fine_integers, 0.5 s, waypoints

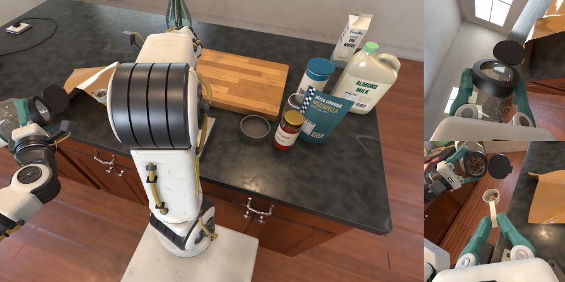R 312 -415 283, 74 41 -53, 49 -87 0, 8. L 475 -268 273, 71 -71 0, -3 -3 -100, 70. Camera -35 -71 663, 18 -55 -82, -95 -32 0
31155,-41462,28282,-24685,-6457,-13774,843,47472,-26792,27268,-7663,17598,-17864,6972

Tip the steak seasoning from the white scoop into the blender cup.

20126,-48288,27170,-26668,-1936,-15149,0,47457,-26791,27644,-6806,17453,-17160,6022
